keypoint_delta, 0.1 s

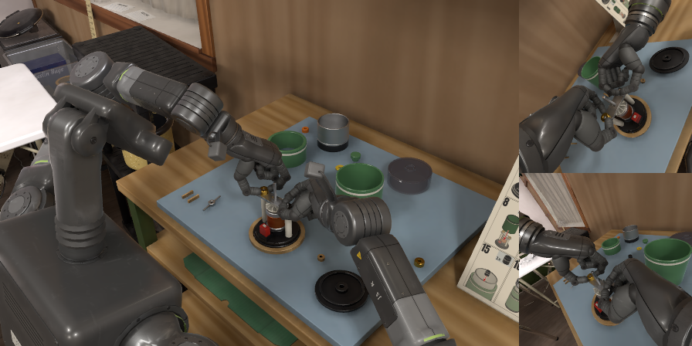R 1 640 767, -77 57 29, 35 -1 94, 0, tips 19 39 105, 19 53 106, 6 43 71, -10 41 64, -22 39 58. L -30 638 811, 0 100 0, -98 0 -19, 4, tips 23 -34 106, 18 -61 108, 7 -45 63, -10 -43 56, -22 -42 51. Base. Camera 745, -4 59 81, 100 6 0

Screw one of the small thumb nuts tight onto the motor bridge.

R501509501497498493500499502t498499501i499503502m500500501r500500500l500500500 L500501501506500504498500495t497479487i505521485m500501500r500500500l501501501 B500500500
